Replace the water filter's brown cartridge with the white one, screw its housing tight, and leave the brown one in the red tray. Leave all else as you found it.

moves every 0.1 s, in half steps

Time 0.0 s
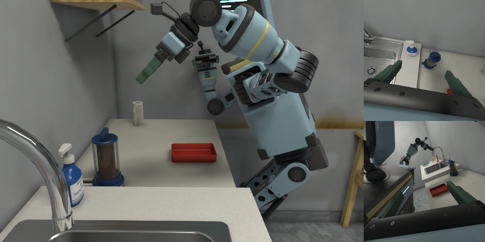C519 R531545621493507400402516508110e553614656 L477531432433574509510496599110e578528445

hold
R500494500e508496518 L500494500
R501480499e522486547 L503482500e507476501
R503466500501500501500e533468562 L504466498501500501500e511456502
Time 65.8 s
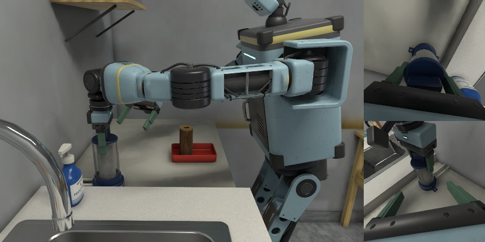C519 R455584486458560432415500553110e518579583 L439593458501600498507498400081e505534420

L499498504504514501500
hold
hold
L499498504502506502530
L499496504502502502500
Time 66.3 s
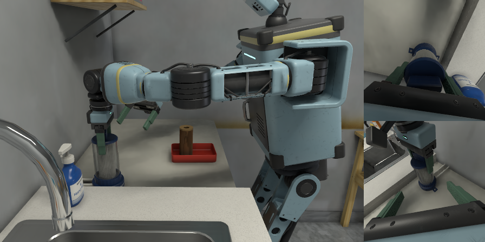C519 R455584486458560432415500553110e518579583 L439593458500600499505499400083e505535420

L500496502502500502500
L502496498
L500484498
L500464498
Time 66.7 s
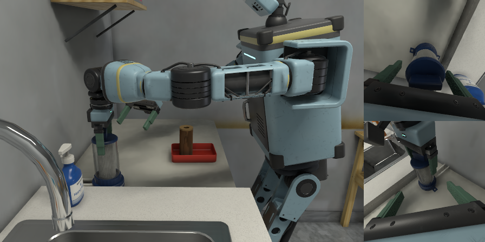C519 R455584486458560432415500553110e518579583 L439591459500600500505500400110e506534420

L500442500
L504430499500500502500
L516434497502500512500
L530450495502500522500
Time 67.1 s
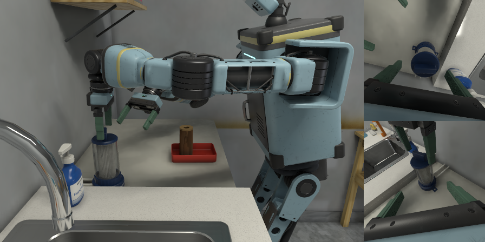C519 R455584486458560432415500553110e518579583 L441578459496600500505501400110e507527416

L537468494503500530500
L542478495503500532500
L544484497504500534500e543492428
L542486499504500534500
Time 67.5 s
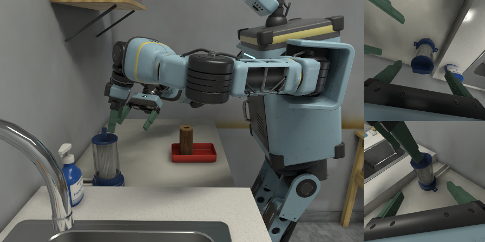C519 R455584486458560432415500553110e518579583 L449572458472596502504504400110e516525399

L544486497503500532500
L544484497503500532500
L544484497504500534500
L544486497504502534500
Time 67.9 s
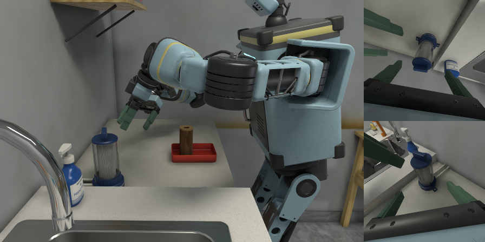C519 R455584486458560432415500553110e518579583 L459569457449586504503507400110e525526388

L544486495503502532500
L542486495503500530500
L532488497502500524500
L522492498501500516500
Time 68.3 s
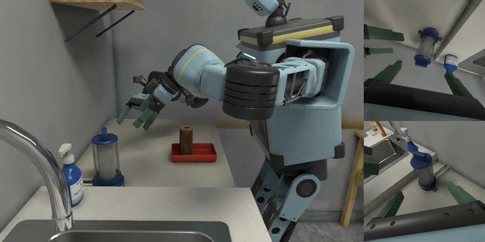C519 R456584486458560432415500553110e518579583 L467566456431572507501510400110e532528380

L510496500501500508500
hold
L500500500
hold
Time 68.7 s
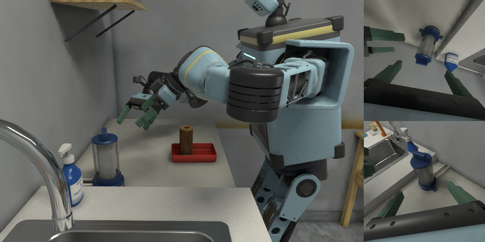C519 R455584486458560432415500553110e518579583 L469566456429570507500510401110e533528379

hold
hold
hold
hold
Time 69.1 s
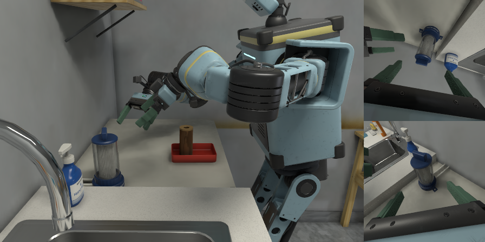C519 R455584486458560432415500553110e518579583 L469566456429570507500510401110e533528379

hold
hold
hold
hold
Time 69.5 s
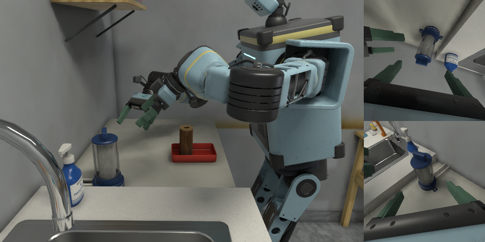C519 R455584486458560432415500553110e518579583 L469566456429570507500510401110e533528379

done
